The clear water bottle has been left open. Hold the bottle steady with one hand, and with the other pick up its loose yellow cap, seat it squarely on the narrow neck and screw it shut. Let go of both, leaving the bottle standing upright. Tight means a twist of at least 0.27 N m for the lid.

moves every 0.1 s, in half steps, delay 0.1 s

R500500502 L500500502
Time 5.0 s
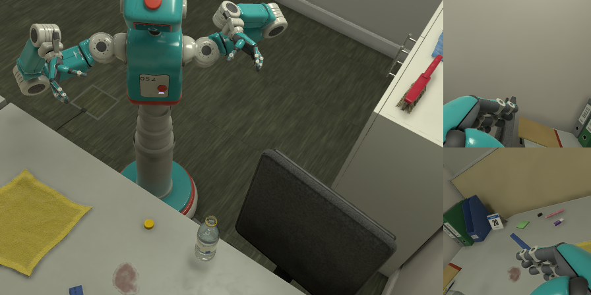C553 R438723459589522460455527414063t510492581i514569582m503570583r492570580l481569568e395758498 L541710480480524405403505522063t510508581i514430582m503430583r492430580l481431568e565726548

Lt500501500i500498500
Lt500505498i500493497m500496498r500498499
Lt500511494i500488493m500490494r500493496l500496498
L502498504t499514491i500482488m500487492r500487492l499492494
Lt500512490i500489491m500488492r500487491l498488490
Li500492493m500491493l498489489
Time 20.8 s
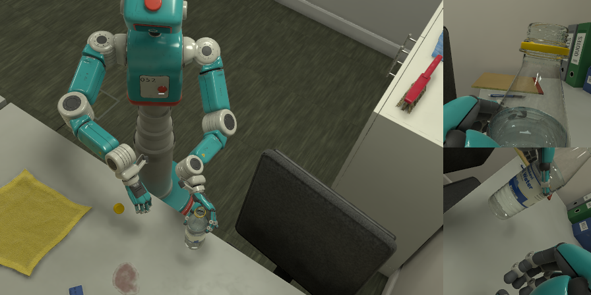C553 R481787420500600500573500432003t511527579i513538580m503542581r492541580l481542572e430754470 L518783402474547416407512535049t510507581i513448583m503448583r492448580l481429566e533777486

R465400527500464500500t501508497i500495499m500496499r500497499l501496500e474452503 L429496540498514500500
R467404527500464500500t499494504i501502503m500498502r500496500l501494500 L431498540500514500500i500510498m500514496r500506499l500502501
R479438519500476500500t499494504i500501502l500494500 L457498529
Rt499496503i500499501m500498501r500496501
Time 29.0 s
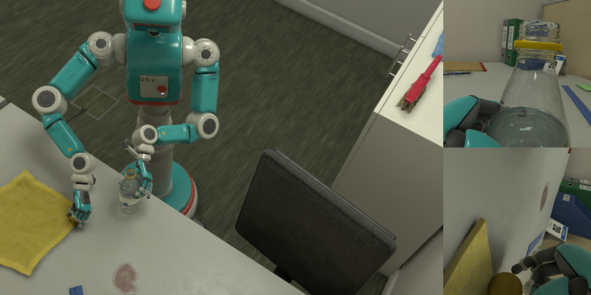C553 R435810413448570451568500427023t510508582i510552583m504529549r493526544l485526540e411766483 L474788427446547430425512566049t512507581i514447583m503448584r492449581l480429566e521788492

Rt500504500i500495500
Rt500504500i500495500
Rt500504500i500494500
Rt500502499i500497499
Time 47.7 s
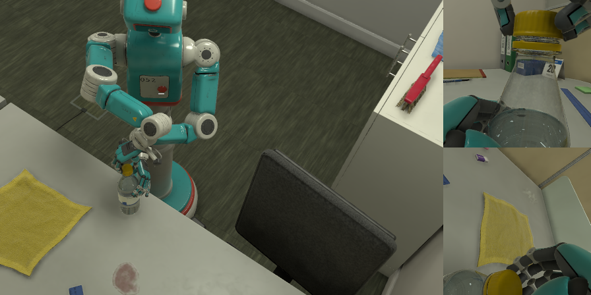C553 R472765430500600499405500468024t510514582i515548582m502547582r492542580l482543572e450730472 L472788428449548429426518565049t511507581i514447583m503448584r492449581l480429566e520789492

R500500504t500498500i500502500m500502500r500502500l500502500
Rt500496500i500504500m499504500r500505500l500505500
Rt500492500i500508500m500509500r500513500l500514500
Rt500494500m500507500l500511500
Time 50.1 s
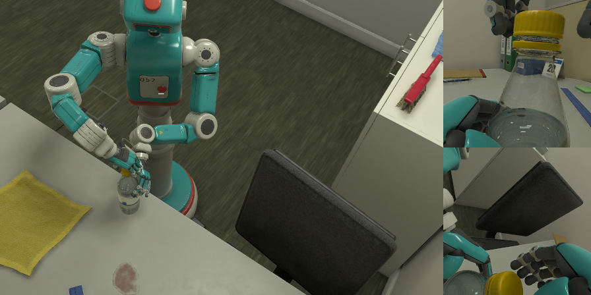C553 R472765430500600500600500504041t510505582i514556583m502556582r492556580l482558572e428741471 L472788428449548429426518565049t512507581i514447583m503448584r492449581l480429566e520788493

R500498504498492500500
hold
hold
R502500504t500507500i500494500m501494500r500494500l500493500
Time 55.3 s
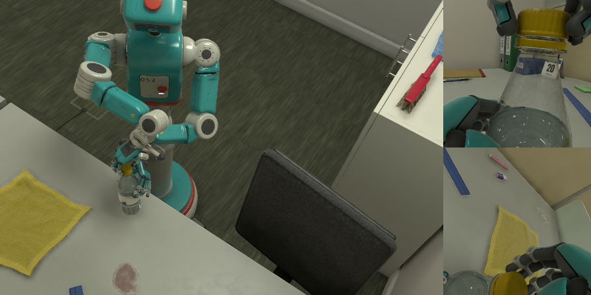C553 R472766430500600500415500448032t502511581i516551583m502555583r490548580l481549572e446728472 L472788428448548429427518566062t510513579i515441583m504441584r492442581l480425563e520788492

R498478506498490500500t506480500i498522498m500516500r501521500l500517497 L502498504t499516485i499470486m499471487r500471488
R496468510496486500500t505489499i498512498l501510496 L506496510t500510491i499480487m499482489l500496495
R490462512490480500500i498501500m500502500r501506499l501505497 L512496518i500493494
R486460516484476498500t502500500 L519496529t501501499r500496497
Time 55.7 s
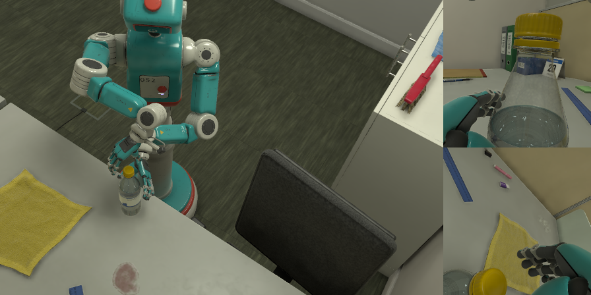C553 R471760430500600496420497440063t509492581i514571581m502570583r492569580l482566569e442724473 L474788429449548429426518565063t509525570i514412570m503412571r492413570l479417554e521789493

R479464519478476497500r500501500 L525492537500500498500t501500500
R475468523474476497500 L529488543504500498500
R473472523472476495500 L531484545510498496500
R471472523470476495500 L529480547518498492500e524496501
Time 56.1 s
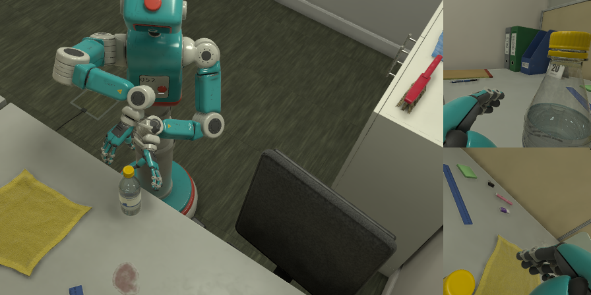C553 R466753434505598479432487428063t510492581i514570582m502570583r492570580l482567569e429720478 L479786437450551430426517566063t510525570i514412570m503412571r492412569l479417554e527791497

R473476523472478497500 L527476547522500491500
R477478521474480497500 L523474543522500491500
R484482516480484497500 L519478535518498492500
R488488512486490500500 L511484524514500494500
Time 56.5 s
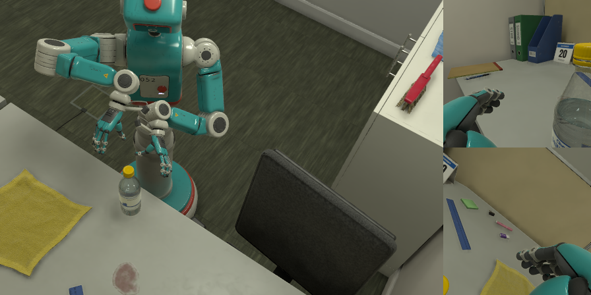C553 R461748437511592462443475422063t510492581i514570582m502570583r492570580l482568568e418720483 L484782446454564439427512567063t510525570i514412570m503412571r492412568l479417554e529790496

R494494508 L508492514508500496500
R498498504498498500500
hold
hold
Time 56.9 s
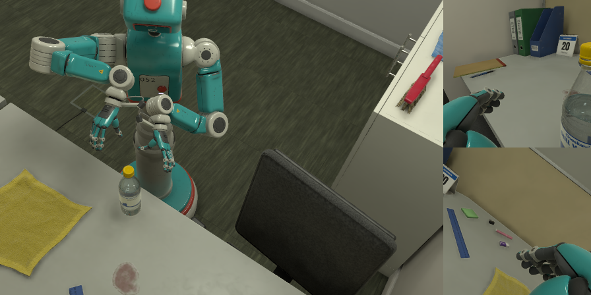C553 R460748438512591460444473422063t510492581i514570582m502570583r492570580l482568568e416720484 L485781447455567441427511568063t510525570i514412570m503412571r492412568l479417554e528789495

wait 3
R502498502 L500500500
hold
hold
L502498502
R500500502
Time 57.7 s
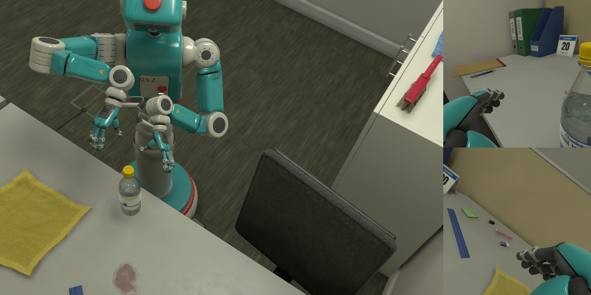C553 R460747438512591460444473422063t510492581i514570582m502570583r492570580l482568568e416720484 L485781447455567441427510568063t510525570i514412570m503412571r492412568l479417554e528789495

hold
hold
hold
hold
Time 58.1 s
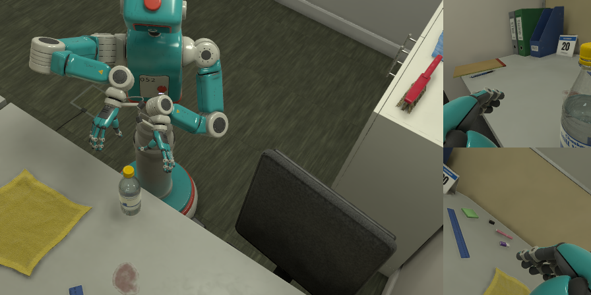C553 R460748438512591460444473422063t510492581i514570582m502570583r492570580l482568568e416720484 L485781447455567441427510568063t510525570i514412570m503412571r492412568l479417554e528789495

hold
hold
hold
hold
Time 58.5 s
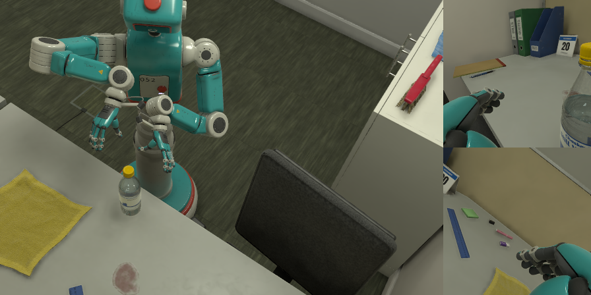C553 R460748438512591460444473422063t510492581i514570582m502570583r492570580l482568568e416720484 L485781447455567441427511568063t510525570i514412570m503412571r492412568l479417554e528789495

done
